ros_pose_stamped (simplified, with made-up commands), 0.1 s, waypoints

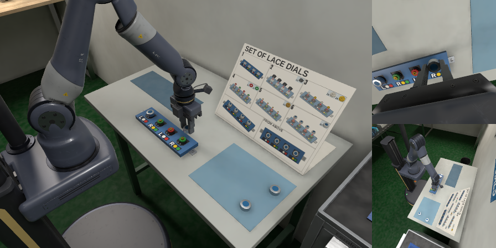R 424 -125 71, 1 0 -100, 1 -100 0, 31. Base. Camera -6 -703 710, 45 61 -65, 77 -63 -6
pose: {position: {x: 0.4238, y: -0.1251, z: 0.0705}, orientation: {x: -1.000, y: -0.007, z: -0.004, w: 0.001}}
gripper: {position: 0.0314}
base: {forward: 0.0000, left: 0.0000, turn_left: 0.000}

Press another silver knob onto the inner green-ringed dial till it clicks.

pose: {position: {x: 0.4099, y: -0.0475, z: 0.0698}, orientation: {x: -1.000, y: -0.006, z: -0.005, w: 0.004}}
gripper: {position: 0.0290}
base: {forward: -0.0002, left: -0.0004, turn_left: 0.000}
